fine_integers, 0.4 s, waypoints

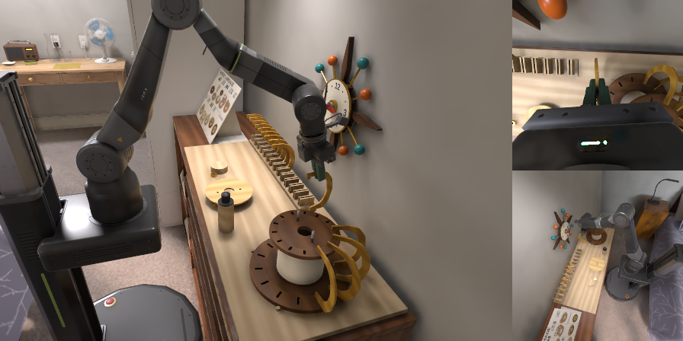R 620 -176 203, 29 4 -95, 13 -99 -1, 5. Base. Camera 196 -855 655, 28 82 -49, 95 -31 4
62037,-17554,20283,-30747,-2016,-4686,451,0,0,0

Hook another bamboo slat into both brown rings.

61917,-27849,19276,-30490,-3565,-4591,0,-8,8,0
